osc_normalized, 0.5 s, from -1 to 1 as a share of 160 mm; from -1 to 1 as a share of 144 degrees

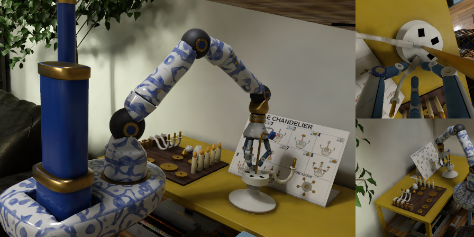R 464 -248 139, -13 -9 -99, -56 83 0, 33, tips 0 -25 146, 21 13 147, -21 12 146. Base. Camera -631 -772 582, 75 62 -25, 65 -76 7

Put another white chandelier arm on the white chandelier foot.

[0.062, 0.334, 0.398, -0.002, 0.004, -0.101, 0.41, 0.000, -0.018, -0.002, 0.020, 0.009, 0.004, -0.024, 0.013, 0.000, 0.000, 0.000, 0.000]
